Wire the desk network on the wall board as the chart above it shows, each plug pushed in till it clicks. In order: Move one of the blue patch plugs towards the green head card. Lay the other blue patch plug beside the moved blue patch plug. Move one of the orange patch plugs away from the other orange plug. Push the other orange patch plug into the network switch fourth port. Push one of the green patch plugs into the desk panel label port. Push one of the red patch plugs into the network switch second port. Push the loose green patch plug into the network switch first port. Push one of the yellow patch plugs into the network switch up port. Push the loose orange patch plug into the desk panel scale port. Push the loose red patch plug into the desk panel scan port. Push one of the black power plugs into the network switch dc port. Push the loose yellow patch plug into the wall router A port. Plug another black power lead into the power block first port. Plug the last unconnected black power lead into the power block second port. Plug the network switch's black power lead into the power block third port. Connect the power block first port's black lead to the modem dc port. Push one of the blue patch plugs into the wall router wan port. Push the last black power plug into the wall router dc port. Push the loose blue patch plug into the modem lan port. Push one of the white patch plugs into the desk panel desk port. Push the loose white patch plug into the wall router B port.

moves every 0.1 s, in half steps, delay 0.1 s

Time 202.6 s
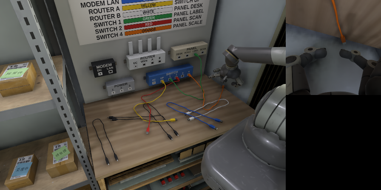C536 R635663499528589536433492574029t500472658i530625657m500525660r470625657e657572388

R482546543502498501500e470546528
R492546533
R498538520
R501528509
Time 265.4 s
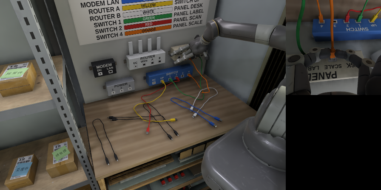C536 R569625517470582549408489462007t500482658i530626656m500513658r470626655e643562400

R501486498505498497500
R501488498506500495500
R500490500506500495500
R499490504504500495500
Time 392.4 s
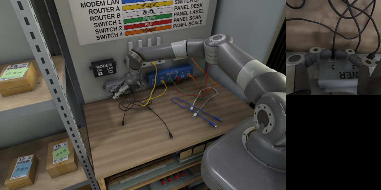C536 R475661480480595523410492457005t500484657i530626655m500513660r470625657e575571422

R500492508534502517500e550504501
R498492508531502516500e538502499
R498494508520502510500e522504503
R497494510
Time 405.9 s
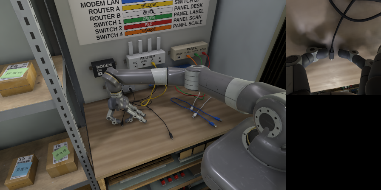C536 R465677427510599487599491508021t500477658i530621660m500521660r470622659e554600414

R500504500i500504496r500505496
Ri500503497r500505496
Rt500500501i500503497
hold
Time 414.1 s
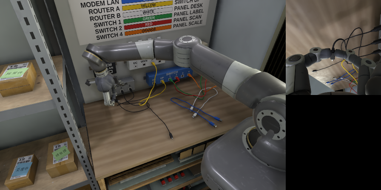C536 R455645437516598508503492600005t500484657i530627655m500512659r470626655e540568412

R494484505502434501500e513482506
R494484506500436500500e519488506
R494486506500436500500e515488507
R492484506500434500500e519484506
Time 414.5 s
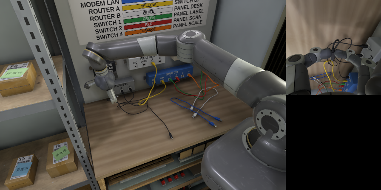C536 R453641438510598515453491588005t500484657i530627655m500512659r470626655e543564413

R492484504500434500500e521486507
R494486506500434500500e523488507
R494486506500434500500e525488508
R494484506500434500500e525490508
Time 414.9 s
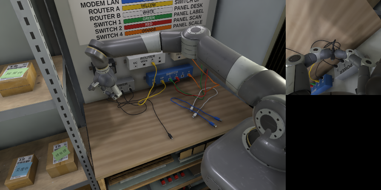C536 R451638440502598519415491552005t500484657i530627655m500512659r470626655e547560414

R494484506502434501500e525492508
R494486505499434502500e525494508
R494486505499436502500e521492507
R491480508502438501500e513494504
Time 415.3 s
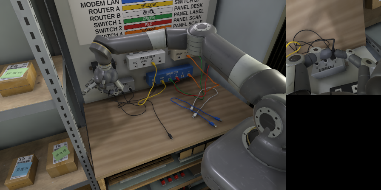C536 R449635441492598517400491503005t500484657i530627655m500512659r470626655e552558416

R488474511502442501500e506494502
R481464519500456500500e497488495
R477454528500472500500e480484490
R472456537502486501500e469488486
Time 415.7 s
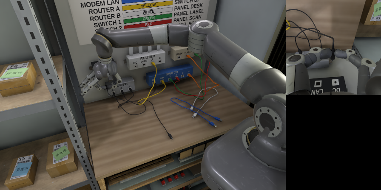C536 R446628444485598514407491464005t500484657i530627655m500512659r470626655e553556416

R471470547
R473488552
R478502550
R484506537
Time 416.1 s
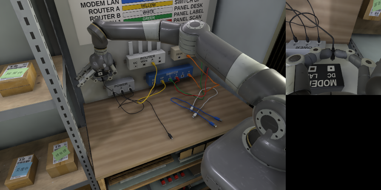C536 R440623455485598513408491461005t500484657i530627655m500512659r470626655e544555412

R490504524
R496502511
hold
hold
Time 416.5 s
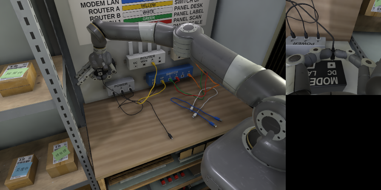C536 R438624459485598513408491461005t500484657i530627655m500512659r470626655e539557410

hold
hold
hold
R499498502
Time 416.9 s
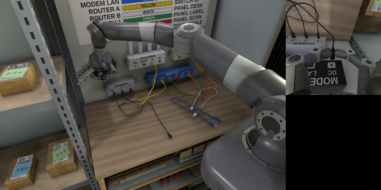C536 R438624459485598514408491461005t500484657i530627655m500512659r470626655e539557410

R498496508
R496496513
R496498513
R496500513
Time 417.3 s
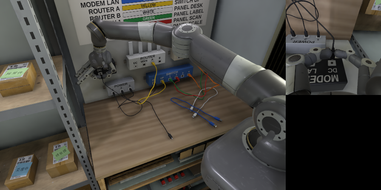C536 R437623461485598514408491461005t500484657i530627655m500512659r470626655e537557409

R496500513
R496500511
R496498507
R498498508504500501500
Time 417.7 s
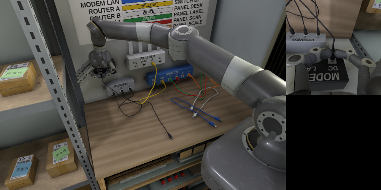C536 R436623464485598514408491461005t500484657i530627655m500512659r470626655e534558408

R498498508513500506500
R498496508524502510500e556494528
R500492508531502514500
R498492508533502515500
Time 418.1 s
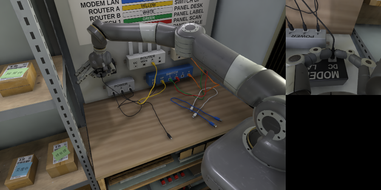C536 R436623464480595526408492461005t500484657i530627655m500512659r470626655e540557411

R500490506535502515500
R498494506535502515500
R498496508524502512500e529500509
R497496510
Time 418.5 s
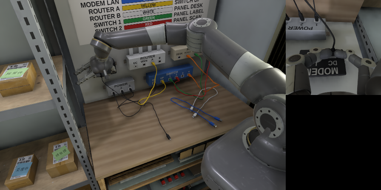C536 R436622465472583548408492461005t500484657i530627655m500512659r470626655e551554415

hold
R497496510
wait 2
R495496515
R492496518
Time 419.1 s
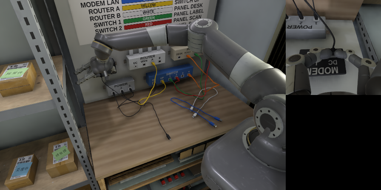C536 R436622465471582550408491461005t500484657i530627655m500512659r470626655e552555415

R492498520
R492500518
R493498515
hold
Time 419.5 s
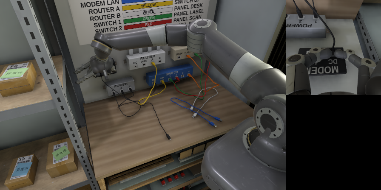C536 R435621467471582550408491461005t500484657i530627655m500512659r470626655e551555415

R498500508
R500500500
R501500498
hold
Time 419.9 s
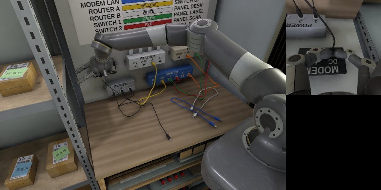C536 R435621467471581550408491461005t500484657i530627655m500512659r470626655e552554415

hold
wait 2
R499500497
hold
hold
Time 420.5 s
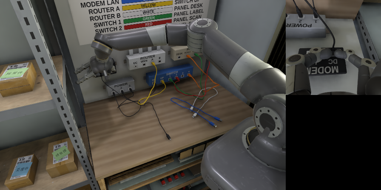C536 R435622467471581550408491461005t500484657i530627655m500512659r470626655e552554415

Rt500510494m500484491
Rt500500499m500499500
R499498497t500498500m500501500
Rt500497500m500503500
Rt500497500m500504500
Rt500494500m500507500
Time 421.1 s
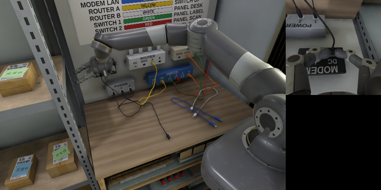C536 R435621466471582550408491461009t500481658i530627655m500514660r470626655e552554415

R500500500t500494500i500499501r500499501
Rt500497500
Ri500498502
hold
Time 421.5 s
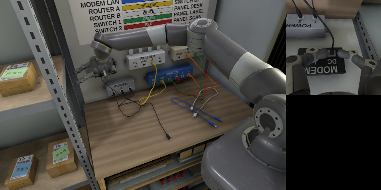C536 R435621466471582550408491461021t500476657i530626656m500520660r470625656e552554415

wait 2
R501496498
R504492495
R507484485
R511472472
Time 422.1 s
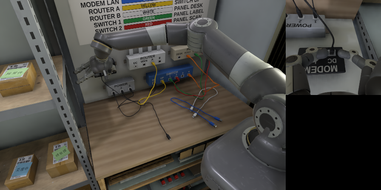C536 R435621466471582550408491461021t500476657i530625657m500521660r470625656e552553415

R519460458e525470500
R532454445500504500500e532462499
R547460443498512499500e533454496
R564468451494524498500e534452492
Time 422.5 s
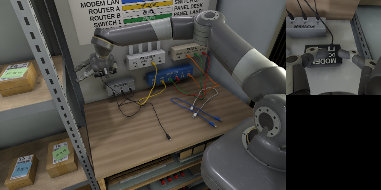C536 R440613457471581551408491462021t500476657i530625657m500521660r470625656e558547415

R583480463492536498500e534456492
R602490475490548497500e534460492
R612498483489554496500e536466492
R614500485488556498500e538470493
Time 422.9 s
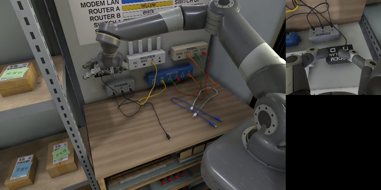C536 R458608448484584553401490487021t500476657i530625657m500521660r470625656e567537413

R615502488488558498500e542472492
R617504488488558498500e546478493
R615508486487558500500e553488498
R615510486489558503500e559494498
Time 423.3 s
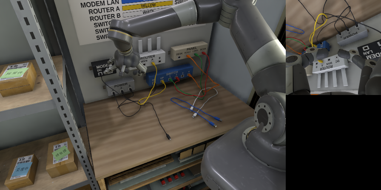C536 R484608445505588548405490530021t500476657i530625657m500521660r470625656e578531412

R615510488491558503500e566498497
R615510488491558503500e571502495
R615510488490556505500e578506493
R615512486490556505500e585510489
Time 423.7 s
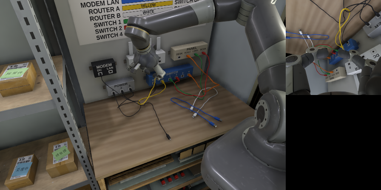C536 R509610441520591536427489568021t500476657i530625657m500521660r470625656e593531411

R615510486492558506500e588514486
R615512486494558506500e594518479
R615512486496556507500e599520472
R615514486495556509500e599524466
